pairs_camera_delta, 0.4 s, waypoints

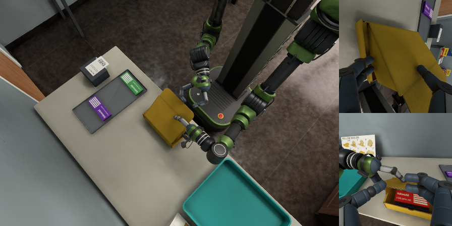R 85 -38 970, -51 86 4, -85 -50 16, 34, tips 0 -26 129, 12 25 131, -12 26 130. L 57 67 1046, -49 -22 84, -45 -77 -46, 93, tips 0 56 145, 12 -54 147, -12 -54 146. Base. Camera 1943, 2 -33 -94

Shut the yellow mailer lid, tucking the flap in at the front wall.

R: position x=-3 y=+7 z=+12 rotation rx=-0.4 ry=-0.3 rz=-0.4 grip=-1 thumb thumb_x=+0 thumb_y=+0 thumb_z=+0 index index_x=+0 index_y=+1 index_z=+0 middle middle_x=+0 middle_y=+0 middle_z=+0 | L: position x=+5 y=-1 z=+22 rotation rx=+0.0 ry=-0.2 rz=-0.5 grip=-1 thumb thumb_x=+0 thumb_y=-1 thumb_z=+0 index index_x=+0 index_y=+0 index_z=+0 middle middle_x=+0 middle_y=-1 middle_z=+0 | base forward=+0 left=+0 turn_left=+0.0
